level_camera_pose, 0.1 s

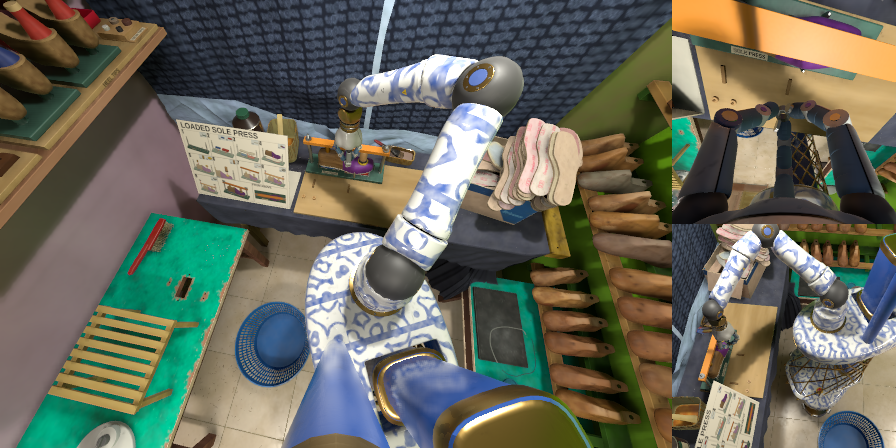R 41 650 545, 0 100 -1, 88 -1 -48, 13, tips 0 -15 146, 12 7 145, -12 7 145. Base. Head -15 66. Camera 1570, 0 91 41, 100 0 0
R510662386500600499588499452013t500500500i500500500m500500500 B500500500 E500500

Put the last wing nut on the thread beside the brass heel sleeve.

R500658394500600500595500469000t500506497i496495498m506496497
